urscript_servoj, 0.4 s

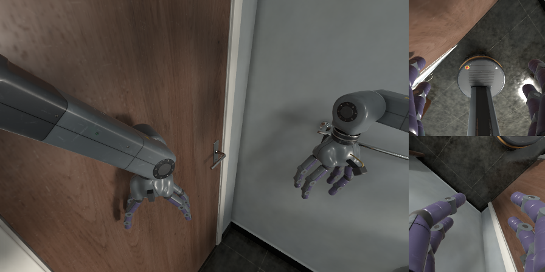R joints -13 98 10 103 -84 85 105, 512 -441 1176, 0 0 -100, 0 100 0, 69, tips 22 -25 181, 22 63 181, -22 63 181, -22 -51 183. L joints 140 12 -145 120 132 -41 153, 531 65 1117, 0 0 -100, 0 -100 0, 151, tips 22 88 176, 22 -88 176, -22 -88 176, -22 88 176. Torso joints 825. Camera 137 -14 1665, 81 -13 -57, -16 -99 0
servoj([-0.2344, 1.7023, 0.1690, 1.8050, -1.4616, 1.4762, 1.8271]) # right
rq_move(139) # right
set_thumb([0.022, -0.025, 0.181]) # right
set_index([0.022, 0.063, 0.181]) # right
set_middle([-0.022, 0.063, 0.181]) # right
set_ring([-0.022, -0.051, 0.183]) # right
servoj([2.4462, 0.2019, -2.5309, 2.0870, 2.2970, -0.7214, 2.6685]) # left
rq_move(0) # left
set_thumb([0.022, 0.088, 0.176]) # left
set_index([0.022, -0.088, 0.176]) # left
set_middle([-0.022, -0.088, 0.176]) # left
set_ring([-0.022, 0.088, 0.176]) # left
set_torso([0.825])

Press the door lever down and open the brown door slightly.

servoj([-0.2380, 1.7054, 0.1703, 1.8038, -1.4591, 1.4733, 1.8260]) # right
rq_move(233) # right
set_thumb([0.022, 0.023, 0.152]) # right
set_index([0.022, 0.052, 0.179]) # right
set_middle([-0.022, 0.052, 0.179]) # right
set_ring([-0.022, -0.023, 0.179]) # right
